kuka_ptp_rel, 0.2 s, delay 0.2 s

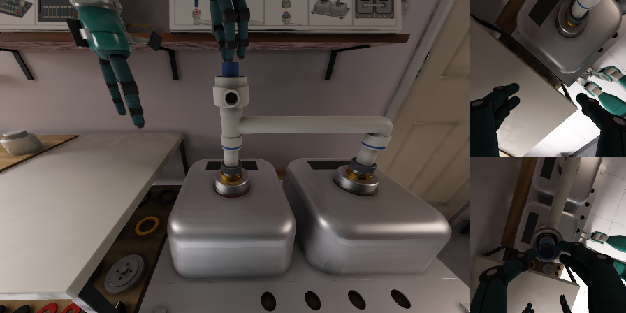R joints 118 18 -84 44 -79 99 28, 564 10 294, 5 -17 -98, -93 -37 2, 34, tips 0 -26 146, 12 24 146, -12 25 147. L joints 88 59 -66 94 -89 93 -86, 504 200 192, 0 1 -100, -77 -64 -1, 89, tips 0 54 145, 12 -52 147, -12 -52 147. Torso joints 472. Base. Head 0 30. Camera 198 0 268, 87 0 -50, 0 -100 0

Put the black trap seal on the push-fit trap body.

R: PTP_REL {A1 0.11, A2 6.43, A3 0.39, A4 16.80, A5 -1.86, A6 -2.50, A7 2.40}
R: GRIP(91.7)
R: SET_thumb({thumb_x 0.0, thumb_y -7.1, thumb_z 0.2})
R: SET_index({index_x 0.0, index_y 6.5, index_z 0.2})
R: SET_middle({middle_x 0.0, middle_y 6.3, middle_z 0.2})
L: PTP_REL {A1 -2.76, A2 -0.97, A3 -1.51, A4 3.48, A5 -3.09, A6 -2.74, A7 -5.06}
L: GRIP(89.3)
